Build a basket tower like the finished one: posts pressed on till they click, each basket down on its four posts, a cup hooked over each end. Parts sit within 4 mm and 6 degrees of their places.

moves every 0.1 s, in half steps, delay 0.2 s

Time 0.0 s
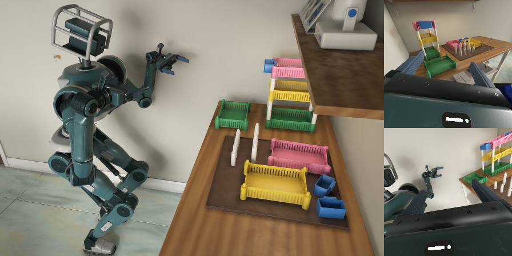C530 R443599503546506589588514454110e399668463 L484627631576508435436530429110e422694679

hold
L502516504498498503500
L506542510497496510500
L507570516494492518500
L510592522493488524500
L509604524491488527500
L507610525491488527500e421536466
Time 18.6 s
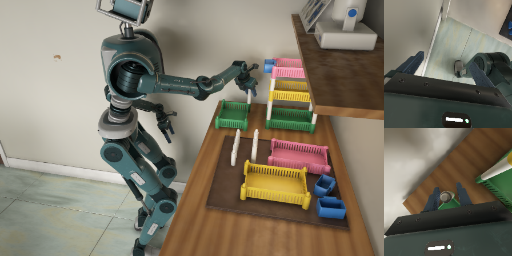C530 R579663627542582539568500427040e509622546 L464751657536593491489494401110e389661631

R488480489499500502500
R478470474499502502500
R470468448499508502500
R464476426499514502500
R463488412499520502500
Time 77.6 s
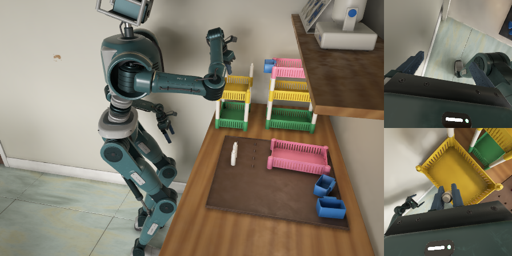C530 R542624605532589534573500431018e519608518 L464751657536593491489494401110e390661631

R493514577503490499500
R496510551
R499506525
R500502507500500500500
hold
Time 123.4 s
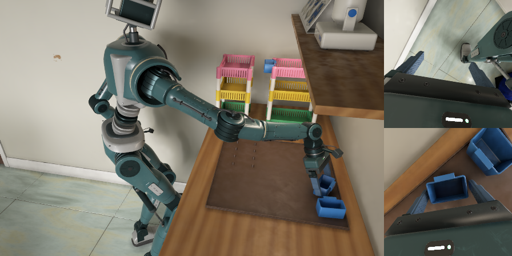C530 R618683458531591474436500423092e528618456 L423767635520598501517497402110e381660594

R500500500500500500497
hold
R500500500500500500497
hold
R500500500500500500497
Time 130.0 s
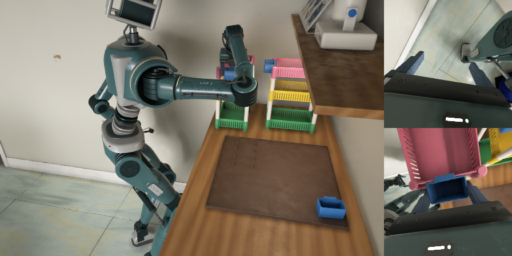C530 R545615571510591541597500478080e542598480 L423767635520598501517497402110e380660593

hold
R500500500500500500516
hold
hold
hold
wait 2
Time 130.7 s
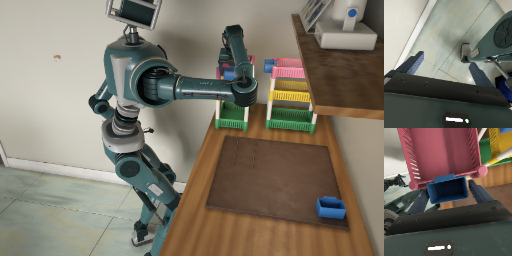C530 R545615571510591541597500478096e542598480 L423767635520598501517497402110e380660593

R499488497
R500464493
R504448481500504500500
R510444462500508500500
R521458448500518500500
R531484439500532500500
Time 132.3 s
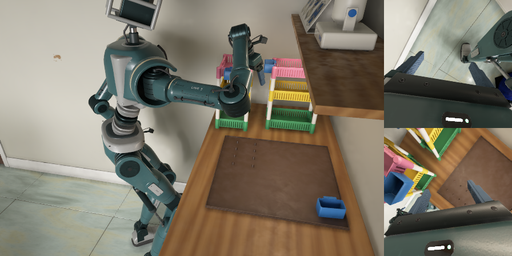C530 R563611534537590523553500415090e530596454 L423767635520598501517497402110e380660593

R528530440498544499497
R528530440499544497500e478502474
R527530442499544497497
R527532442501542498500
R527534442500542500497
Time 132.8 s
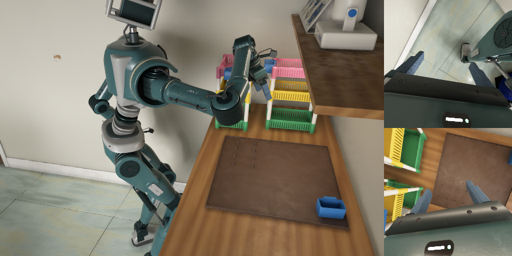C530 R570619519544589507518499402084e525598448 L423767635520598501517497402110e381660594

R525534441498544499500
R524534442498544496497
R524532442499544497500
R522534441498544499497
R522534441498542499500
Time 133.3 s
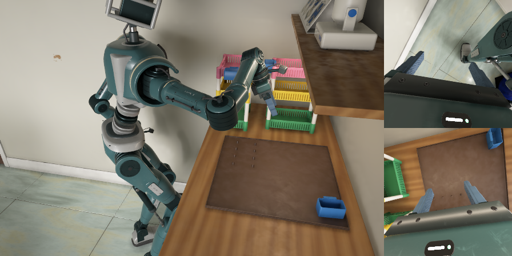C530 R578628502545589488476499403075e521600444 L423767635520598501517497402110e381659594

R524534442498542499497
R524534442498544499500
R521534443498544499497
R520534445498542499500
R521534443498542496497
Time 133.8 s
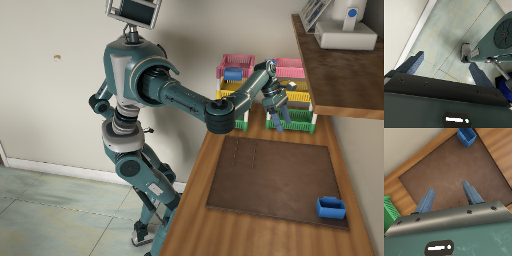C530 R585639485535588469435499424066e520603443 L423767635520598501517497402110e381659594

R521534443497544498500
R521532443498544499497
R520532445498544499500
R520532445498542499497e516506516
R520532445498542499500e516502516
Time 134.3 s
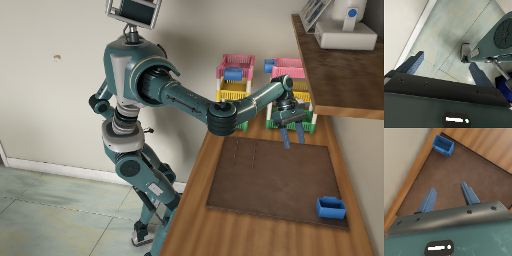C530 R591648469520588456410499457060e522606446 L423767635520598501517497402110e381659594

R522528446498542496497
R521528443497544498500
R522528441498542499497
R526528439498536499500
R526526443498524499497
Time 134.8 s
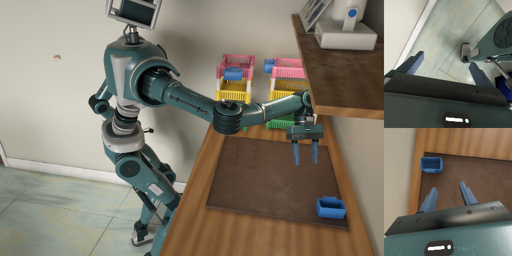C530 R597656454502587450400499494054e526607451 L423767635520598501517497402110e380660594

R523520453500510500500
R515512467500502500497
R506504485
R501500498498498499497
hold
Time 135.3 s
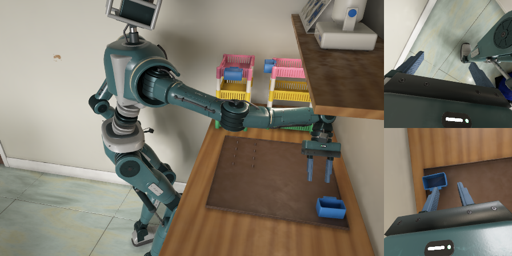C530 R603662441492586450401499514045e532609459 L423767635520598501517497402110e380660594

R500500500500500500497
hold
R502500501501500498497
hold
R498500499500500500497
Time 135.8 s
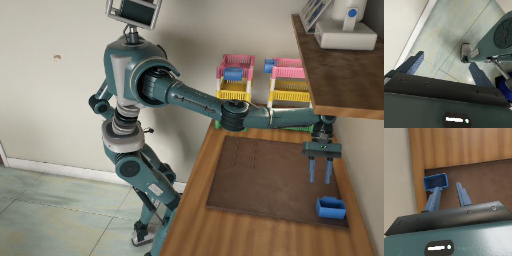C530 R603662440493586450401499513039e532609459 L423767635520598501517497402110e380660594

R500500500
R500500500500500500497
hold
R500500500500500500497
hold
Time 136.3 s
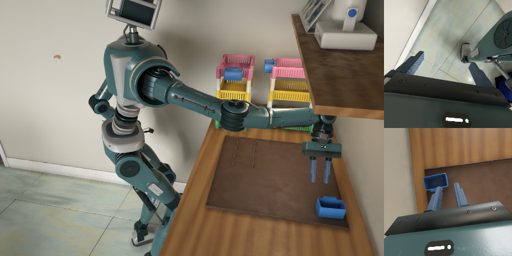C530 R603662440493586450401500513030e532609458 L423767635520598501517497402110e381660594

hold
hold
R504516493500502500500
R506532485
R505544480500502500497
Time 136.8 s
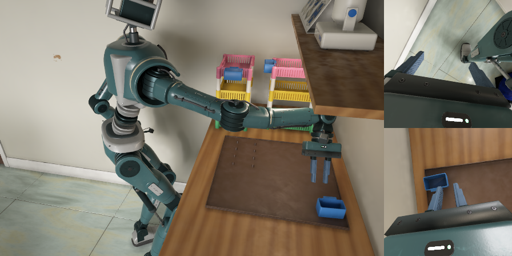C530 R603662440493586450401500514027e532609458 L423767635520598501517497402110e380660594

R501546478500502500500
R499546474500502500500
R498546476
R497538477
R497530482
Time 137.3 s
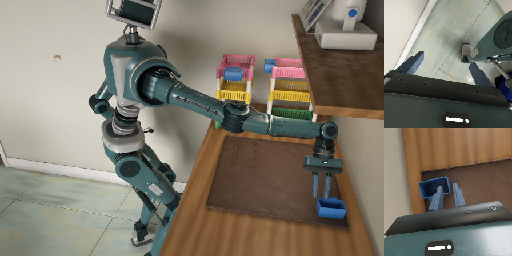C530 R604675434492586450401499516024e534614463 L423767635520598501517497402110e380660594

R499516490
hold
hold
R500500500500500500476
hold
hold
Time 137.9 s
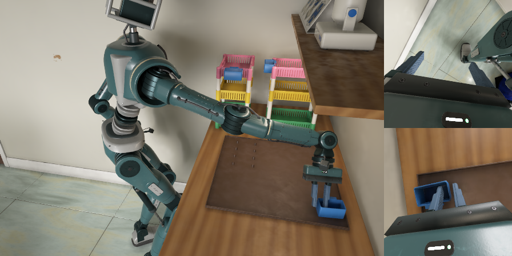C530 R603680431492586450401500516024e534617465 L423767635520598501517497402110e380660594

hold
hold
hold
hold
hold
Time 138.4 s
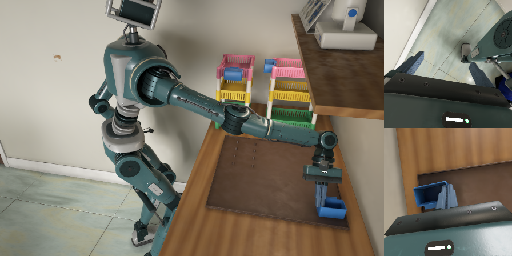C530 R603680431492586450401500516002e534617465 L423767635520598501517497402110e380660594

R498478503
R495458513500496500500
R489454535500488500500
R480464558500480500500
R480466567502474501500
R479464569502468501500
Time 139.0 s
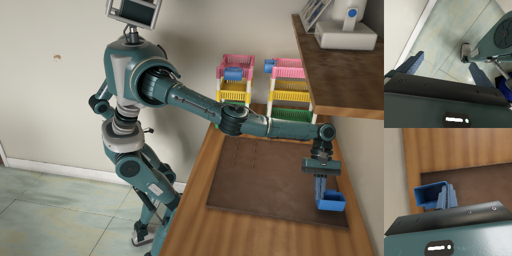C530 R602673435494586450401500511002e531613458 L423767635520598501517497402110e381660594

R480460570502464501500
R481458568502462501500
R484456567502462501500
R484456567499464502500
R484456567499464502500
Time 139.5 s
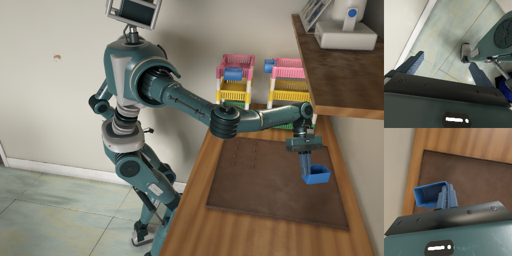C530 R596662454510587451402500480002e523609447 L423767635520598501517497402110e380660594

R487454566502462501500
R485452565502464501500
R485452565500464500500
R487452566500462500500
R489452567502462501500
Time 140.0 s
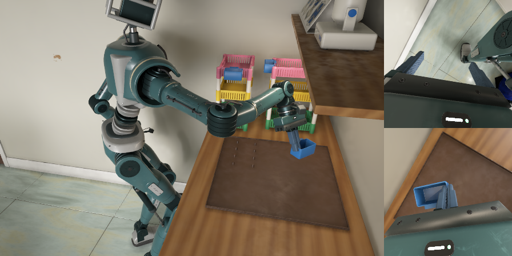C530 R591648474528586458417500444002e521605445 L423767635520598501517497402110e380660594

R489450567502464501500
R487450566502464501500
R486452568502464501500e514482512
R488452569500462500500
R489450567500462500500
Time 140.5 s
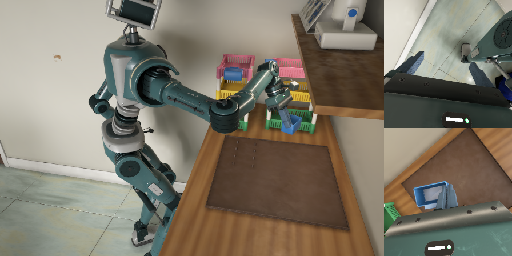C530 R588636491540587470439500420002e524603447 L423767635520598501517497402110e380660594

R489450567502464501500
R488452569502464501500
R487452571500462500500
R488452569500462500500
R488454569502464501500
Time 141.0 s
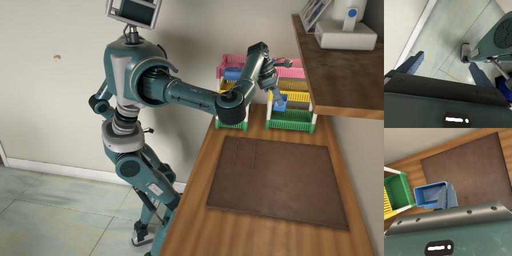C530 R584622510547587485471500404002e529599453 L423767635520598501517497402110e381660594

R488454572502464501500
R488454572503464499500
R488456572503462499500
R487456574500462500500
R486458575500464500500
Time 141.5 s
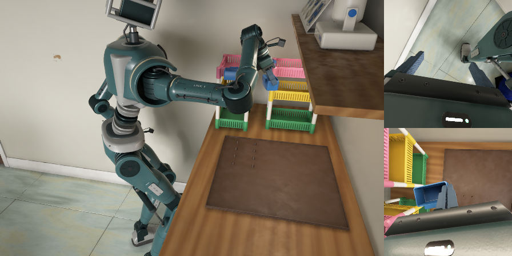C530 R580609530550587503507500400002e535595463 L423767635520598501517497402110e381660594

R486460575502464501500
R488462576502462501500
R487464578503462499500
R487468578501464498500
R486468580500464500500
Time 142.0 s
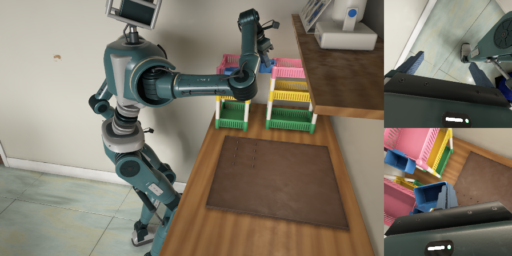C530 R576597550545587521542500409002e541590476 L423767635520598501517497402110e381660594

R488472581502462501500
R487478583502462501500
R487484583501464498500
R489488584501464498500
R489494584502462501500
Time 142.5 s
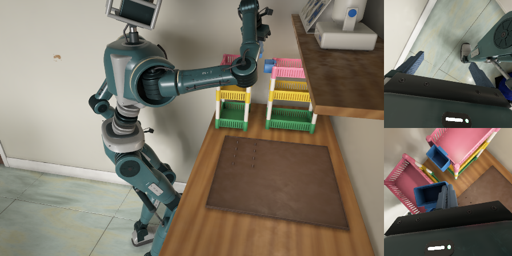C530 R573589573534587535571500430002e543585492 L423767635520598501517497402110e381660594

R489500584502462501500
R489508584503464499500
R490516582501464498500
R492526581500470500500
R493536584502478501500
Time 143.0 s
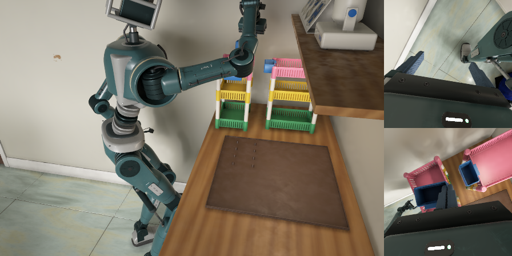C530 R569588596520587545591501459002e543583510 L423767635520598501517497402110e381660594

R494536570503486499500
R496530551
R499518530500500500500
hold
hold
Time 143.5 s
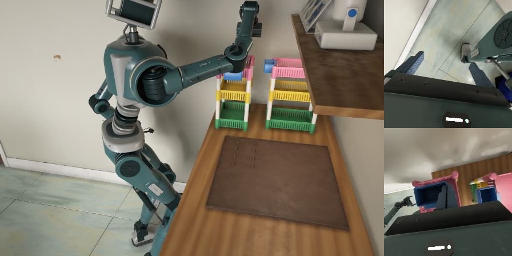C530 R567597616511587549597500477002e540585526 L423767635520598501517497402110e381660594

hold
hold
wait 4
R501500503
R501500522501500498500
R505500542
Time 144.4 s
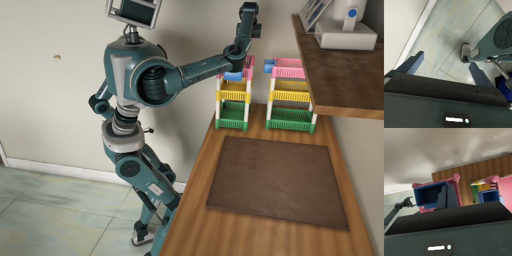C530 R567598617511587548597501476002e539585527 L423767635520598501517497402110e381660594

R507500555499500497500
R507502560500500496500
R505506551
R505512540
R502520520501500498500
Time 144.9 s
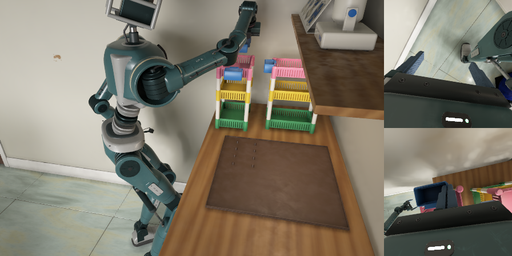C530 R569598629513587548597499477002e532581540 L423767635520598501517497402110e381660594

R501528503
R501532491
R499532490
R499530495
R499530497
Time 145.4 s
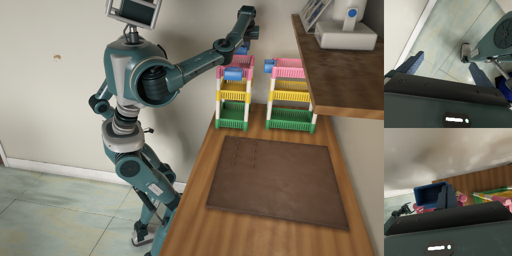C530 R569605633514586549597498476002e532585542 L423767635520598501517497402110e381660594

R498530499
R500528500
R500516500
hold
hold
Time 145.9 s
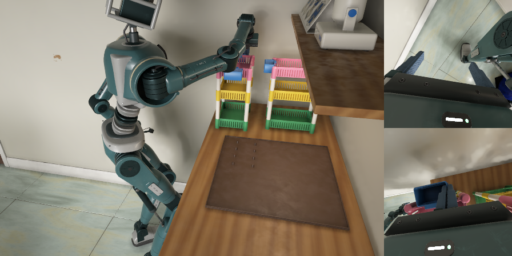C530 R569612633514586549597498477002e534589540 L423767635520598501517497402110e381660594

hold
hold
R500500500500500500500
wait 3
R500500500500500500510
R500500500500500500507
hold
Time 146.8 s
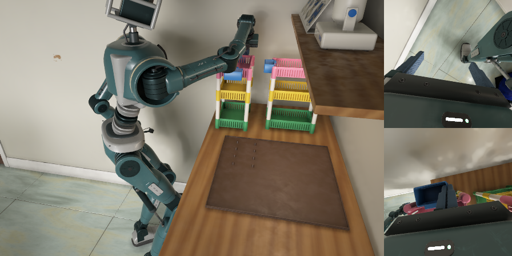C530 R569612632513586549597498477003e534589539 L423767635520598501517497402110e381660594

hold
R501494498
R500480496498500499500
R497462489
R489446480
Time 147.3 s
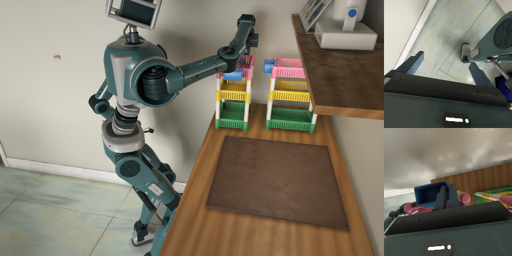C530 R569611632513586549597498477008e534589539 L423767635520598501517497402110e381660594

R484436472
R475438467
R473448466
R478462474
R487476483
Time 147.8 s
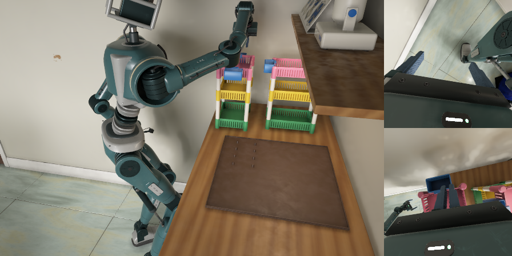C530 R564595624514586549597498476008e536581533 L423767635520598501517497402110e381660594

R494488494
hold
hold
hold
hold
R490508513497500501540
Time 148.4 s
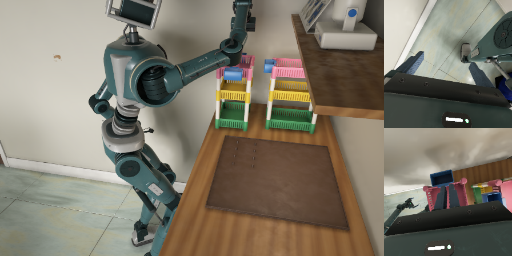C530 R562591622514586549597498476008e536580531 L423767635520598501517497402110e381660594

R481516524495500501540
R478522526493500500540
R484526519495500501540
R492520509496500502540
R498508503499500502540
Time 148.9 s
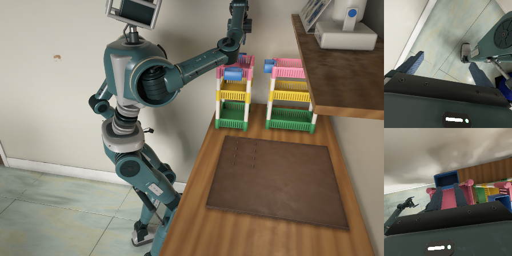C530 R558595627513588545597498477033e534580536 L423767635520598501517497402110e381660594

R500500500500500500540
R500498500500500500540
hold
R500500500
hold
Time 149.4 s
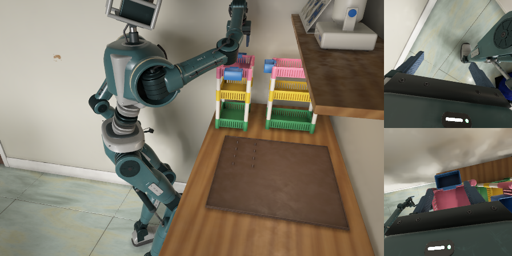C530 R558597628512589544597498477078e533581537 L423767635520598501517497402110e381660594

hold
hold
R502514508
R504530514500502500500
R505542519498502499500
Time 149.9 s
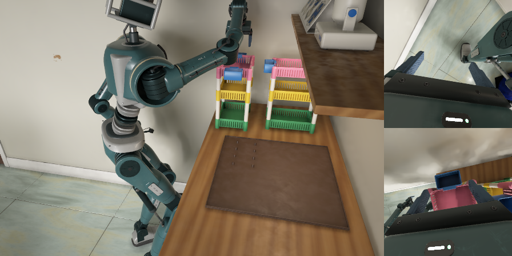C530 R558597628512589544597498477095e533581537 L423767635520598501517497402110e381660594

R506546522
R505546524
R506544522
R505538519
R504528514
